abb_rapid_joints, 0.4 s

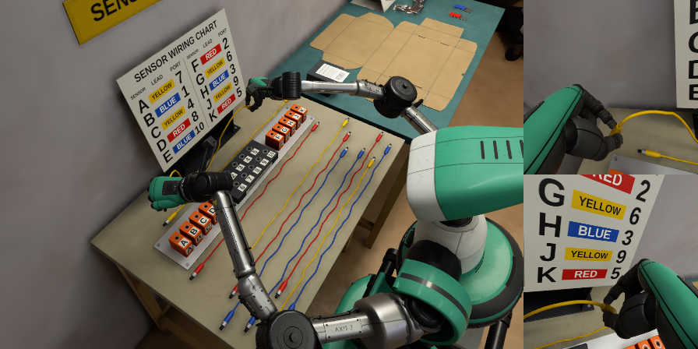R joints 123 22 -88 70 -125 83 -93, 740 -107 1041, 32 12 -94, 79 -57 20, 1, tips 9 35 123, 16 56 125, 7 45 63, -10 43 56, -22 41 51. L joints 121 53 -84 85 59 -73 73, 715 299 1041, 35 -16 -92, -81 -55 -21, 1, tips 16 -36 125, 16 -59 126, 6 -45 63, -10 -43 56, -22 -42 51. Torso joints 130. Base. Camera 224 624 1805, 34 -53 -78, -83 -55 2
T_ROB_R: MoveAbsJ [123.5,22.4,-87.6,70.2,-124.7,82.7,-93.3], vmax, fine, tool0;
T_ROB_R: g_MoveTo 1.1;
T_ROB_R: Set_thumb [8.7,34.6,123.4];
T_ROB_R: Set_index [16.3,56.5,125.3];
T_ROB_R: Set_middle [6.5,45.0,62.6];
T_ROB_R: Set_ring [-10.1,43.2,55.7];
T_ROB_R: Set_little [-21.9,41.4,50.9];
T_ROB_L: MoveAbsJ [121.5,52.6,-84.2,85.2,59.1,-72.8,73.0], vmax, fine, tool0;
T_ROB_L: g_MoveTo 1.1;
T_ROB_L: Set_thumb [15.8,-36.0,124.5];
T_ROB_L: Set_index [15.5,-59.4,125.9];
T_ROB_L: Set_middle [6.4,-44.8,62.7];
T_ROB_L: Set_ring [-10.0,-42.9,56.2];
T_ROB_L: Set_little [-21.7,-41.9,50.7];
Set_torso [130.3];
Set_base [0.0,0.0,0.0];

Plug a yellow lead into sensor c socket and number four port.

T_ROB_R: MoveAbsJ [120.6,24.9,-85.2,80.5,-129.4,82.8,-70.1], vmax, fine, tool0;
T_ROB_R: g_MoveTo 0.0;
T_ROB_R: Set_thumb [12.3,44.1,120.8];
T_ROB_R: Set_index [17.9,46.1,121.6];
T_ROB_R: Set_ring [-10.2,43.5,55.4];
T_ROB_R: Set_little [-21.2,40.6,51.5];
T_ROB_L: MoveAbsJ [117.6,58.8,-81.2,96.9,55.6,-70.6,95.0], vmax, fine, tool0;
T_ROB_L: g_MoveTo 0.0;
T_ROB_L: Set_thumb [15.8,-46.0,121.5];
T_ROB_L: Set_index [16.8,-49.1,122.7];
T_ROB_L: Set_middle [6.3,-44.8,62.7];
T_ROB_L: Set_ring [-10.5,-42.6,56.1];
T_ROB_L: Set_little [-21.2,-41.3,51.0];
